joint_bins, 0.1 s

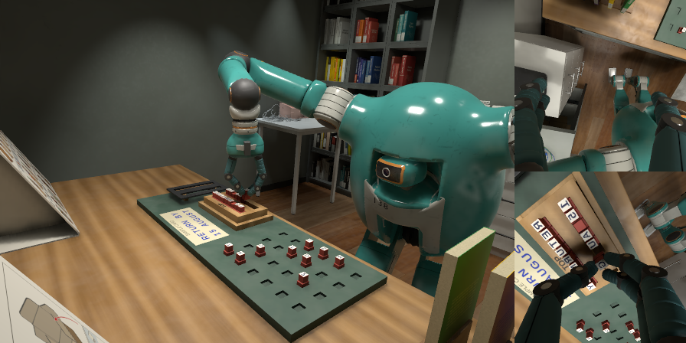R joints 146 99 -117 128 -73 79 93, 389 -303 86, -6 1 -100, -74 67 5, 5, tips 0 -11 145, 12 13 146, -12 9 145. L joints 150 97 -72 118 -46 115 -26, 329 277 322, 0 -1 -100, -1 -100 1, 126, tips 0 75 145, 12 -74 147, -12 -74 147. Torso joints 366. Base. Camera 1002 218 376, -75 -60 -29, -63 77 4

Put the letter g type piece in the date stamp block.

128 128 128 128 128 128 128 0 128 128 128 128 128 128 128 128 128 128 128 128 128 128 128 128 255 128 128 128 128 128 128 128 128 128 128 128 128 128
